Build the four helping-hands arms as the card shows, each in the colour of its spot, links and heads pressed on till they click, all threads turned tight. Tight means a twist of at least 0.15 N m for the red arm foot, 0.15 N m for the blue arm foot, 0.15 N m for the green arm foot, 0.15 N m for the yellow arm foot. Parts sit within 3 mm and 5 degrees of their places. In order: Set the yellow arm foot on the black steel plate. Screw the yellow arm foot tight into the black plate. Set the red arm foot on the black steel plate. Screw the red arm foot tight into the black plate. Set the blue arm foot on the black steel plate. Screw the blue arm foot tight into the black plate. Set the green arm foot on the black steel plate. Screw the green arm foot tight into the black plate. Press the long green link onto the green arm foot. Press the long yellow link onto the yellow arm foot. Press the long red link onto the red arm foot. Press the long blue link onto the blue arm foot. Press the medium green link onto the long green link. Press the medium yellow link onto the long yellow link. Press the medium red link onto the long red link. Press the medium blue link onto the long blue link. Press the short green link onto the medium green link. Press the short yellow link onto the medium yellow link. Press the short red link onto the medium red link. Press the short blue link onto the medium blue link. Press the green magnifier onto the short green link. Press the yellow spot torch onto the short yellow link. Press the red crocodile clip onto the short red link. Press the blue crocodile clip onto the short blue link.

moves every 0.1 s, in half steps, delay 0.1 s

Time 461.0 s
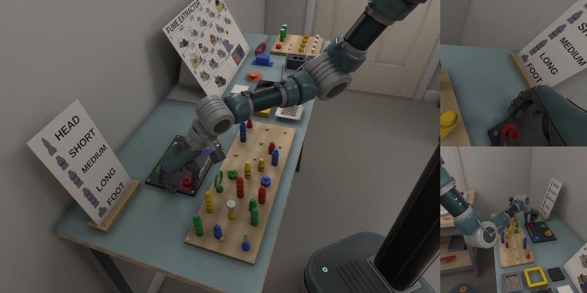C544 R467661377500600500403500476036t516521624i524572625m506573626r490540566l479539559e562614425

Rt499500500
hold
hold
R502498500
R504498502
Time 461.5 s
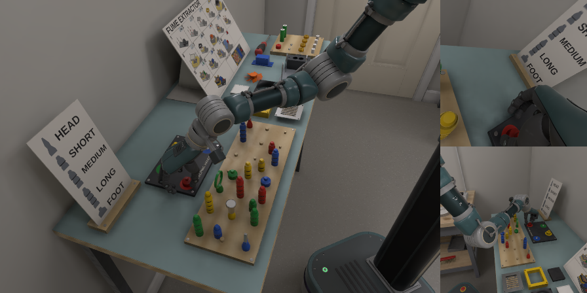C544 R467660377500600500403500476036t516522625i524572625m506573626r490540566l479539559e563614425

Rt499499500
hold
hold
R533500498
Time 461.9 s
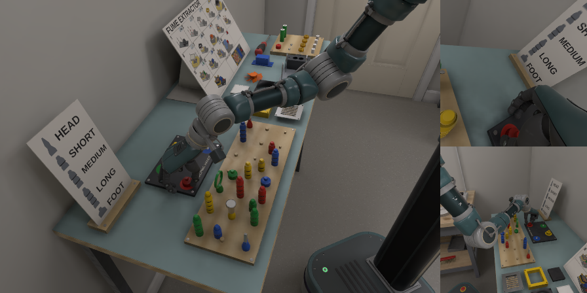C544 R467660378500600500403500476036t516521625i524572625m506573626r490540566l479539559e563614425

R556500501t498500500
R548498518t499500500
R513496540
R491500555t501500500m500493498
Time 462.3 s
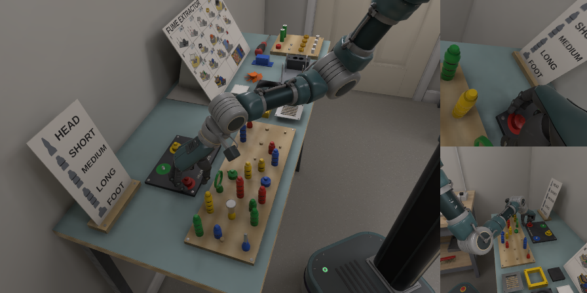C544 R474660380500600500403500475041t514521624i524572625m508581627r490540566l479539559e569615430

R482500560m498489497
R468500532m499488497
R454500496i497492499m499495499
R464498465m500501501
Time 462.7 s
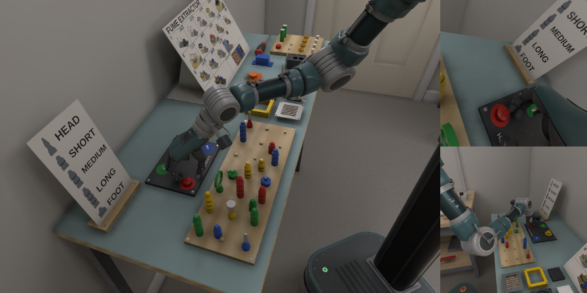C544 R468660387500600500403500476035t515521624i524573625m506569624r490540566l479539559e565613431

R489500458i500499500
R509500461
R517496464m500501500
R538496473t504504500
